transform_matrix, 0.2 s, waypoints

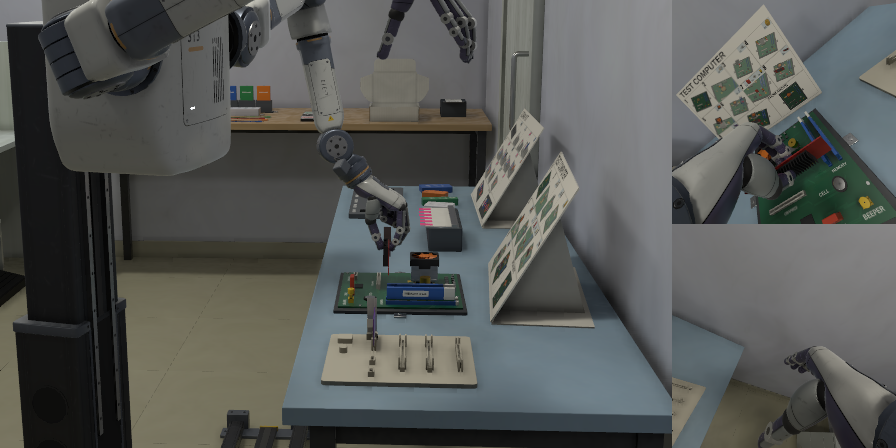R 451 17 1336, 0 0 -100, 100 0 0, 96, tips 15 -12 123, 21 106 124, 4 106 125, -13 107 122, -28 104 102. L 264 570 917, 0 0 -100, -97 -22 0, 7, tips 15 -35 124, 24 -57 125, 7 -57 125, -10 -42 56, -22 -41 51. Base. Camera 749 -1410 1431, -28 93 -23, 96 29 0
right matrix: 0.000 1.000 -0.001 0.451 1.000 0.000 0.001 0.017 0.001 -0.001 -1.000 1.336; gripper: 0.096; thumb: 0.015 -0.012 0.123; index: 0.021 0.106 0.124; middle: 0.004 0.106 0.125; ring: -0.013 0.107 0.122; little: -0.028 0.104 0.102
left matrix: 0.223 -0.975 0.003 0.264 -0.975 -0.223 -0.001 0.570 0.002 -0.003 -1.000 0.917; gripper: 0.007; thumb: 0.015 -0.035 0.124; index: 0.024 -0.057 0.125; middle: 0.007 -0.057 0.125; ring: -0.010 -0.042 0.056; little: -0.022 -0.041 0.051
base: 0.000 0.000 0.000

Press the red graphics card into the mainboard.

right matrix: 0.000 1.000 0.000 0.451 1.000 0.000 0.000 0.017 0.000 0.000 -1.000 1.336
left matrix: 0.223 -0.975 0.004 0.258 -0.975 -0.223 0.000 0.582 0.001 -0.004 -1.000 0.918; gripper: 0.000; thumb: 0.017 -0.052 0.118; index: 0.022 -0.049 0.122; middle: 0.005 -0.049 0.121; ring: -0.010 -0.042 0.057; little: -0.021 -0.041 0.052
